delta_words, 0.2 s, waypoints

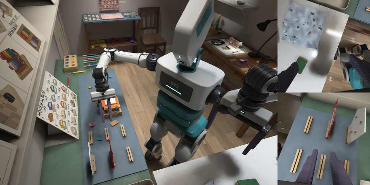R -156 744 624, 16 85 -51, -93 -5 -36, 31. L 325 509 355, 0 100 0, -68 0 73, 128. Base. Camera 912, 2 65 76, 100 -3 0

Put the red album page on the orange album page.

R right 8 up 6 near 42 tipnear 8 cw 2 tipright 3 L right 0 B500500500
